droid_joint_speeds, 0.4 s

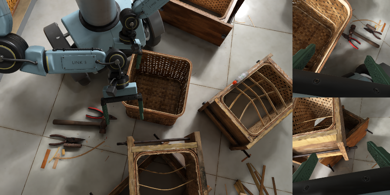R joints 39 24 -80 89 -9 -83 -80, 507 -160 464, 73 -34 -60, -42 -91 0, 110. L joints 33 20 -103 93 -2 -47 -94, 275 -36 338, 38 -42 -82, -44 -87 24, 110. Torso joints 7. Camera 656 -173 1179, -23 16 -96, 54 84 1

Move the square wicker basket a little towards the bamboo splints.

[0.00, 0.00, 0.00, 0.00, 0.00, 0.00, 0.00, 0.00, 0.11, -0.03, -0.23, -0.05, -0.21, 0.01, -0.43, 0.00, 0.001]
